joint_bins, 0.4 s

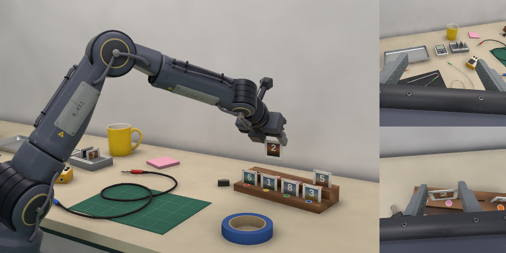R joints 20 29 -44 73 63 39 105, 523 -663 945, 73 -25 -64, -33 -95 0, 49. L joints 29 -9 -5 104 58 70 78, 428 300 1115, 70 -64 -31, -68 -73 -2, 110. Torso joints 395. Base. Camera -834 -781 1334, 94 23 -25, 23 -97 -3

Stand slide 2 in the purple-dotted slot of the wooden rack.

148 144 120 99 130 130 155 105 128 128 128 128 128 128 128 255 128 128 128 128
